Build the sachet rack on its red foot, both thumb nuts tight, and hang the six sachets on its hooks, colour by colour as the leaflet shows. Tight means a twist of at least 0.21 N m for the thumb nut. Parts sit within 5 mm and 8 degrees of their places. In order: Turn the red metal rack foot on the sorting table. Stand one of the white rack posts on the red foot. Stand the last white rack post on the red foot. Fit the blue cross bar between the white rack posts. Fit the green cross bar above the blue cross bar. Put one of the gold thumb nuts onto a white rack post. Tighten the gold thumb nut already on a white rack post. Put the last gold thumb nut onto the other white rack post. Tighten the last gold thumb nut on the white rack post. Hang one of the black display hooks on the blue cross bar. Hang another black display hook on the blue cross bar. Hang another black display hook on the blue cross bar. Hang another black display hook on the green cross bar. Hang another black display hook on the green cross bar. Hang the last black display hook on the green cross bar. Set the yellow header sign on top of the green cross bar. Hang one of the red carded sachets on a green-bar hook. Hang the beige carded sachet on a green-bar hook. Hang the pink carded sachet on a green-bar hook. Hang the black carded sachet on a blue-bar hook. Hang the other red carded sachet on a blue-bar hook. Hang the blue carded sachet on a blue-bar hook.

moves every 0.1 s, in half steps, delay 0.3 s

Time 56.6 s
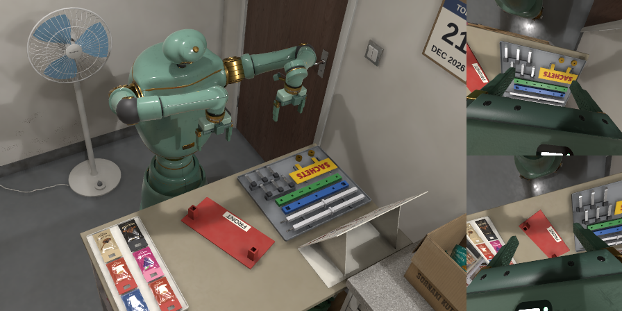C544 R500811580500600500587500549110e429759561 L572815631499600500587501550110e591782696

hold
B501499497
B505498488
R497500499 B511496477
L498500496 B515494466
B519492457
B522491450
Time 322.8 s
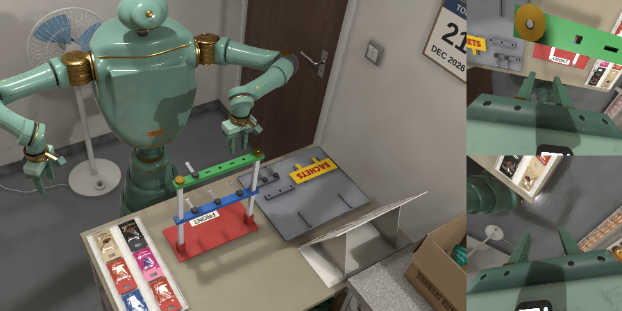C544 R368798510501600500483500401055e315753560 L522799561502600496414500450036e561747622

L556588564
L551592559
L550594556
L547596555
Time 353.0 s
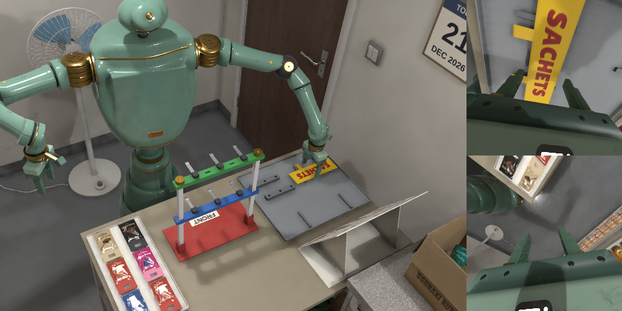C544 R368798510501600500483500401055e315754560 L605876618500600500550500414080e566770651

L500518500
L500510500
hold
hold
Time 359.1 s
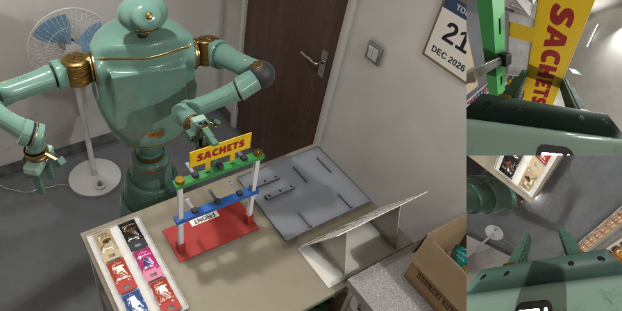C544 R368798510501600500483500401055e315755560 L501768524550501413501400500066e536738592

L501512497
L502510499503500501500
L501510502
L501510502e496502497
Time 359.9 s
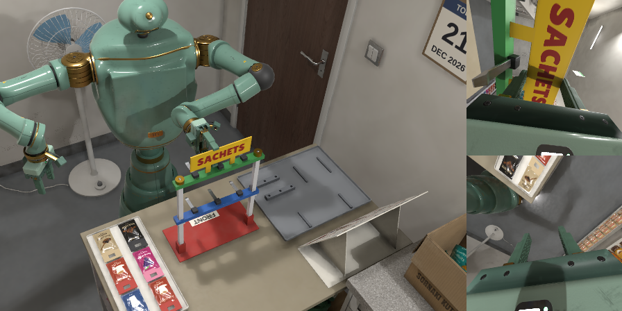C544 R368798510501600500483500401055e315755560 L502773523551505414502400496066e536740591

L501508502
L501508502
L500508500
L500508500
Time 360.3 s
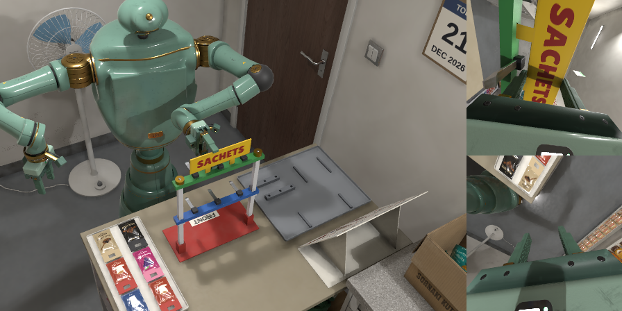C544 R368798510501600500483500401055e315755560 L501775523551505414502400496066e535741591

L500500500
hold
hold
hold
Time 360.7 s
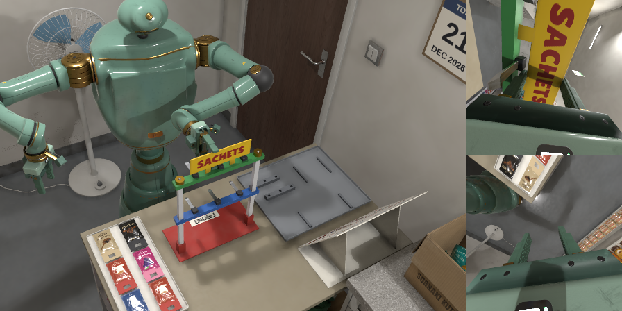C544 R368798510501600500483500401055e315755560 L501775523551503414502400497066e535742590

hold
hold
L500500500500500500514
L500500500500500500511
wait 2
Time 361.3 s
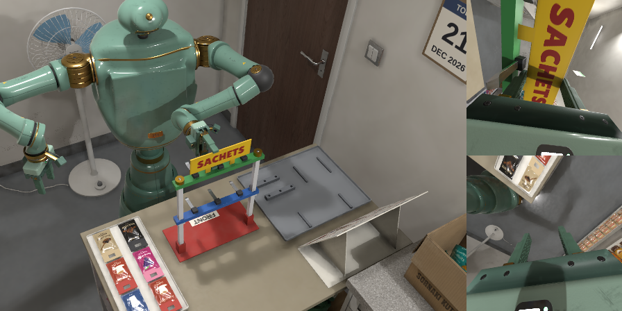C544 R368798510501600500483500401055e315755560 L501775523551504414502400496066e535741590

L497498508
L490498520
L484498530
L478498537
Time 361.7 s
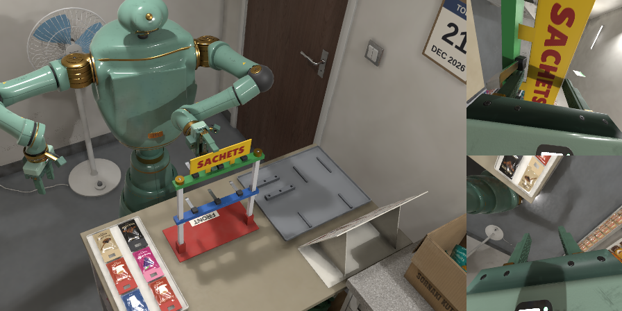C544 R368798510501600500483500401055e315755560 L501775523551505414502400496077e535741590

L476496545500498500500e490522489
L467490556501498502500e458448483
L474474560501496502500e421368490
L498436550505486502500e431336523
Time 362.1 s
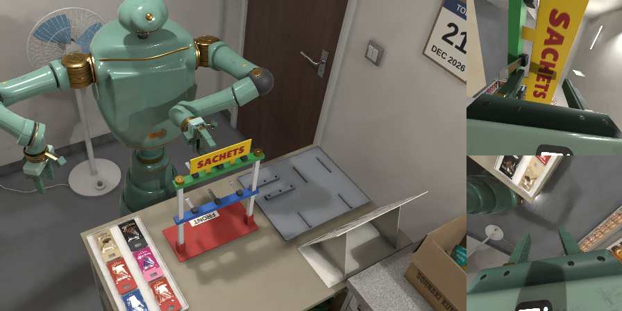C544 R368798510501600500483500401055e315755560 L498775529551505414502400496077e536745590

R499498498497498499500 L527406542509476505500e465352560
R505496487493496499500 L551398540514470511500e498372588
R510494471483490497500 L570408543518468518500e529406599
R516492450471484496500 L587430555522464527500e560446604
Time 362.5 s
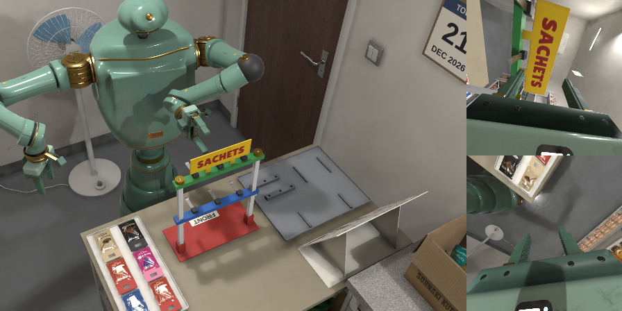C544 R367799509501600500483500401055e315755560 L494769540554507416504400495077e525725589

R521486429459478493500 L601454566525462532500e580482603
R531472409446470491500 L609478571527462536500e584506599
R541458397437464489500 L612492574526462539500
R553442398432460489500 L612504574527462540500
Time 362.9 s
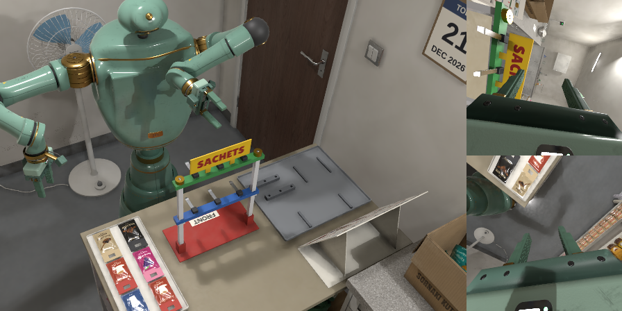C544 R369798505502600492488492401055e315755560 L505752547567520428515402486077e530706609

R559426407429458488500 L609514576527464540500
R563412420427458487500 L606528575525464541500e559550585
R566402434427458487500 L600542571522466540500e554560574
R570394452427458487500 L592562564521470539500e547568564
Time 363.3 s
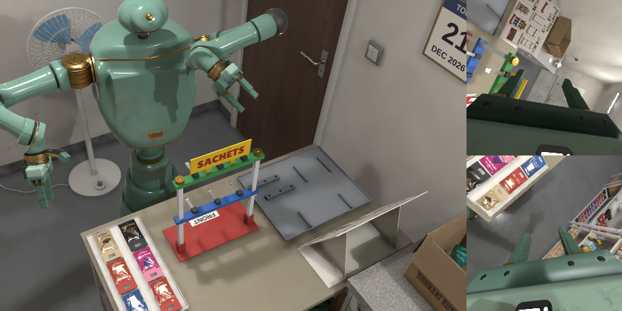C544 R377790483517586452511450414055e315757559 L529748564573554457548416476077e547709630

R571388472427458487500 L578584555517474534500e542576553
R568384493429458486500 L555604540510482529500
R565380510427458487500 L538616528504488522500
R561384530429458486500 L525612519502492517500
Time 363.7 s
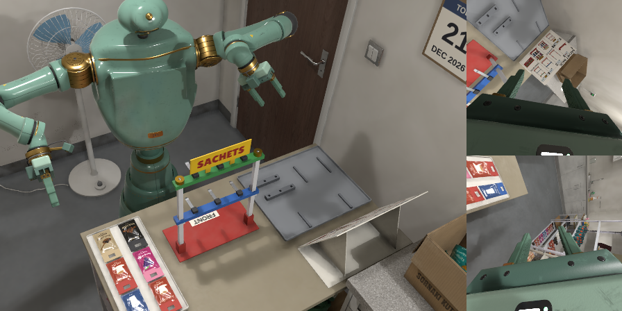C544 R391771469542551425525414455055e315758559 L550757579560579483575438478077e559722646

R552396543433460486500 L518594514500496513500
R534426541451470491500 L511556508500498509500
R521452534465480493500 L504528505
R515464531474486493500 L501514502
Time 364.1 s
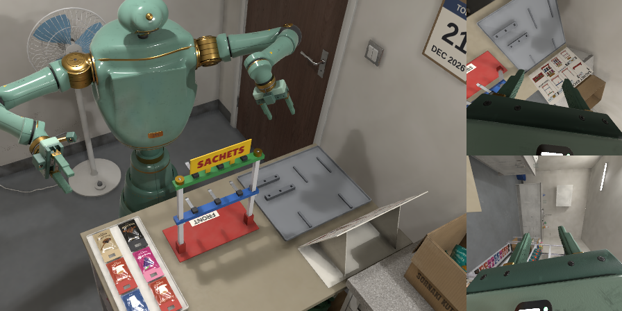C544 R405747470568507427521403510055e315759560 L559780586546588493587453484077e565739654

R514468529477486494500e496460506 L501512502501500502500e499504503
R513468527478486495500e498458505 L504512503e502510504
R512460539471482494500 L504510503499498503500
R519452566456474493500 L501506502
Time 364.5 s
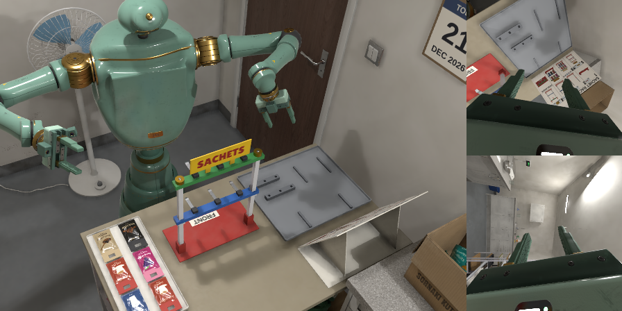C544 R410735478578483440512409540055e315757560 L560789587543590493589457484077e566744656

R520444586445468492500
R514452587447468492500
R508466574459474493500
R504476554471482494500
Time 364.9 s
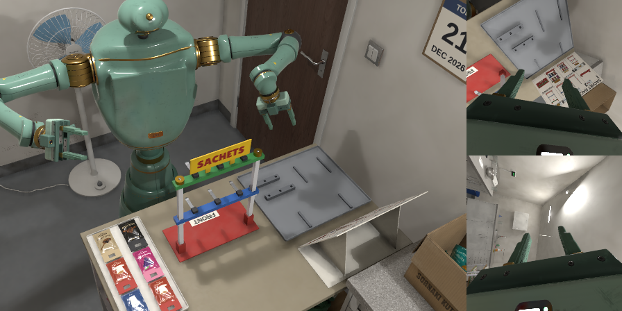C544 R413726486584468456502421561055e314751561 L561791587541591494590458485077e566745657

R503484534480488496500
R502494517
R500498504497498499500
hold
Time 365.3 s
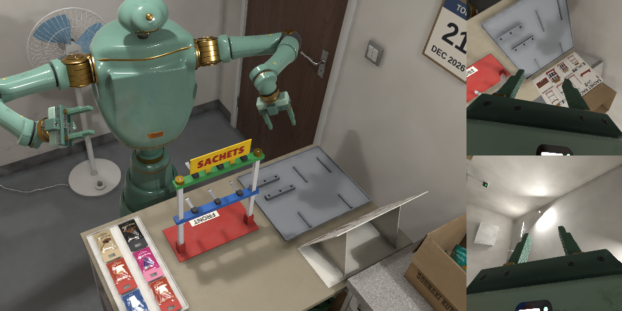C544 R415718502588455484485443581055e314751561 L561791587541591494590458485077e566745656

hold
R502512499505502497520
R502528495514504493500
R501548488528510489500
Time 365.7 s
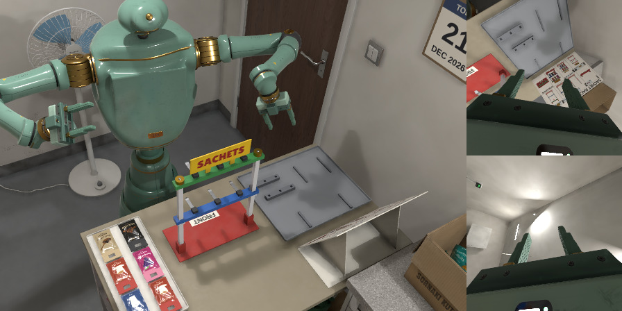C544 R415718504588453488483447583055e315751561 L561791587541591494590458485077e566745656

R503566483539514485500
R506590479550516480500
R506608477558520478500
R505618473563522478500e509526491
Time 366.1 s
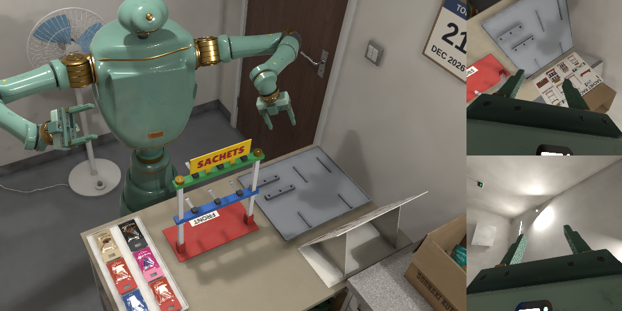C544 R416723502585451480483439578075e314754561 L561791587541591494590458485077e566745656

R504622471565522477500e517520480
R504624471565522475500
R505626473565524475500
R505626473566524476500
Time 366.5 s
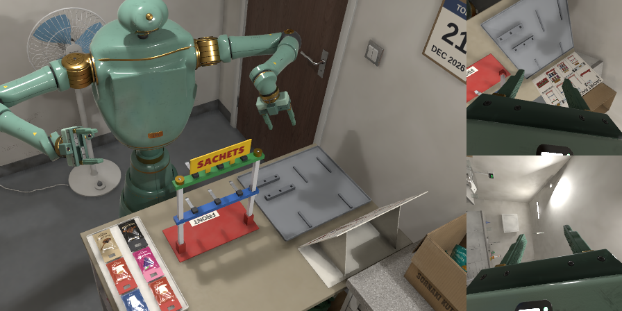C544 R417745497573453450481416551075e314760561 L561791587541591494590458485077e566745657

R504628476565524477500
R505628478564522475500
R506628479565522475500
R506628479565524475500e543536474
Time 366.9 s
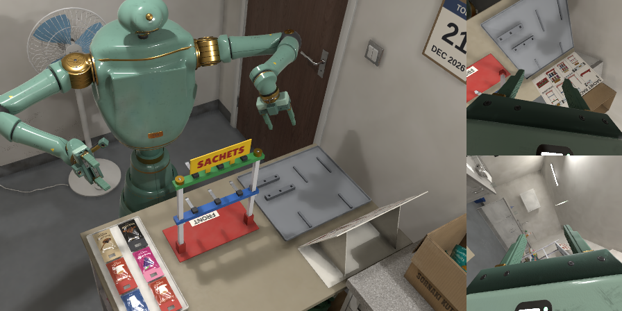C544 R418771492556472422470405512075e320766555 L561791587541591494590458485077e566745656

R505632482564524475500e544534476
R505630484564522475500
R507630488564522475500
R508628489565522477500
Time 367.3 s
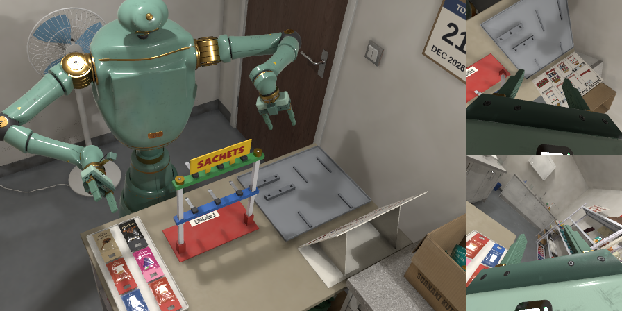C544 R419799488540504408453415475075e328775550 L561791587541591494590458485077e566745656

R509628491565522477500
R509630491566522476500
R510628493565522475500
R509622496562520476500
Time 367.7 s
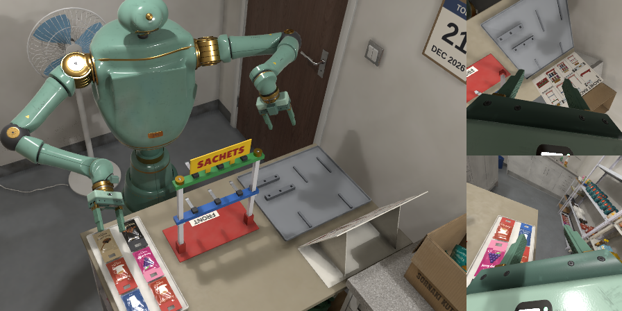C544 R421827485529540413434443451075e336782546 L561791587541591494590458485077e566745656

R510614497557518479500
R509596496541514484500
R510578493529510490500
R507560492
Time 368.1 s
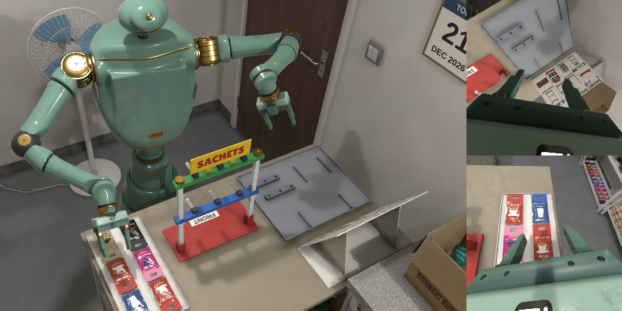C544 R423854483527571435419481445075e345787544 L561791587541591494590458485077e566745656

R505542491
R503524496500500500500
R500508500
hold
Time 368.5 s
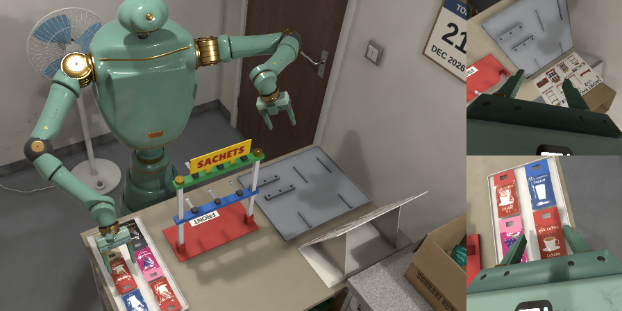C544 R425871481529582450413500450075e355791542 L561791587541591494590458485077e566745656

hold
R500500491e514492502 Le501490502
R500504482
R500508478
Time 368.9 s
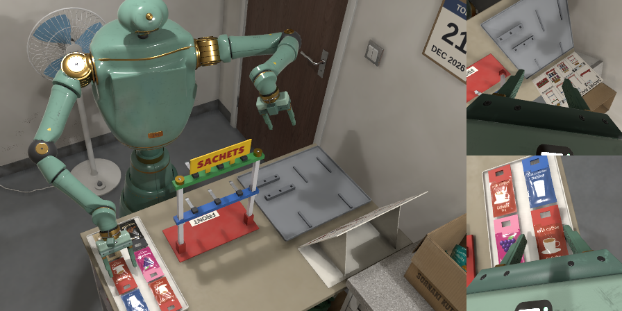C544 R425874481529582450413500450075e356793543 L561791587541591494590458485077e566745656

R501516484
R502514486
R501518493
R503518496
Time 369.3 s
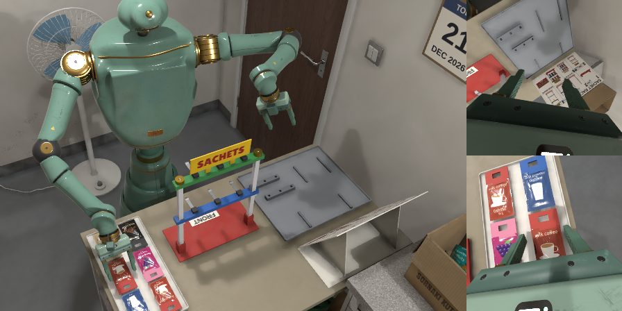C544 R425876477529582450413500450075e360792543 L561791587541591494590458485077e566744657

R503516496
hold
hold
hold
